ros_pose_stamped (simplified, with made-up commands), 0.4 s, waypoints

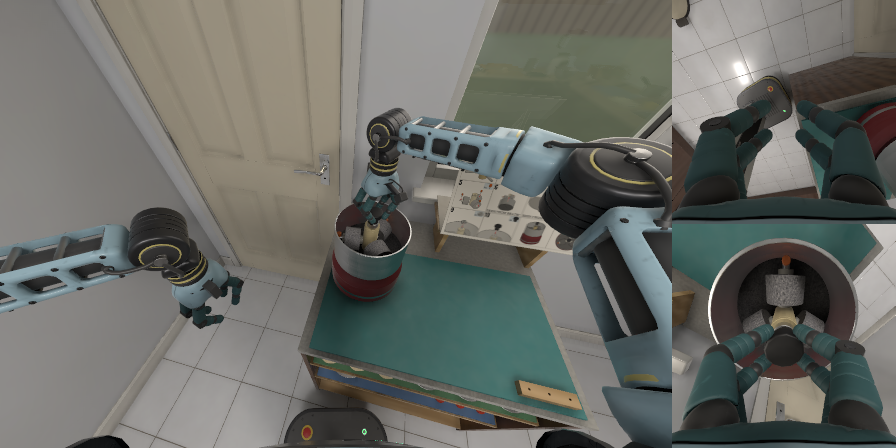R 558 -108 1131, -1 0 -100, -39 92 0, 19, tips 19 -18 130, 19 17 130, -19 21 130, -19 -21 130. L 335 242 1080, 1 0 -100, 86 -51 1, 26, tips 18 21 131, 19 -21 131, -19 -21 131, -19 21 131. Base. Camera 132 0 1543, 68 -1 -73, -1 -100 0
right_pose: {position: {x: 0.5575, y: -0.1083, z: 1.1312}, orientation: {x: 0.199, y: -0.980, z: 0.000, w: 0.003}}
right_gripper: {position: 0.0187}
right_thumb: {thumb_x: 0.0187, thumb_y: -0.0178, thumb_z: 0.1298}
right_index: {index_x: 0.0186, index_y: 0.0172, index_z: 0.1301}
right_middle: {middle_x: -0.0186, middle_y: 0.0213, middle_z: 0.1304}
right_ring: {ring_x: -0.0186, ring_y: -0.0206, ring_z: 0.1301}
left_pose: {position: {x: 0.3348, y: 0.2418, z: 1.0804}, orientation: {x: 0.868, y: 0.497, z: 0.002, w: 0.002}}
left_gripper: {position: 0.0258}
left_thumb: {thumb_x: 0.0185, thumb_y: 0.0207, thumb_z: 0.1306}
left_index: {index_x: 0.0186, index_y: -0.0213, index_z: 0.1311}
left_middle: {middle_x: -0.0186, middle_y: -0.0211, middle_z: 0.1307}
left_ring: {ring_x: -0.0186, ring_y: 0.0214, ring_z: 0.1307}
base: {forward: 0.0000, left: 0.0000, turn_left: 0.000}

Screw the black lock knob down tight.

right_pose: {position: {x: 0.5580, y: -0.1084, z: 1.1314}, orientation: {x: 0.196, y: -0.981, z: -0.001, w: 0.003}}
right_gripper: {position: 0.0310}
right_thumb: {thumb_x: 0.0188, thumb_y: -0.0266, thumb_z: 0.1300}
right_index: {index_x: 0.0186, index_y: 0.0265, index_z: 0.1302}
right_middle: {middle_x: -0.0186, middle_y: 0.0297, middle_z: 0.1305}
right_ring: {ring_x: -0.0186, ring_y: -0.0292, ring_z: 0.1302}
left_pose: {position: {x: 0.3353, y: 0.2421, z: 1.0802}, orientation: {x: 0.868, y: 0.497, z: 0.002, w: 0.002}}
left_gripper: {position: 0.0259}
left_index: {index_x: 0.0186, index_y: -0.0214, index_z: 0.1312}
left_middle: {middle_x: -0.0186, middle_y: -0.0217, middle_z: 0.1309}
left_ring: {ring_x: -0.0186, ring_y: 0.0221, ring_z: 0.1308}
base: {forward: 0.0000, left: -0.0001, turn_left: 0.000}
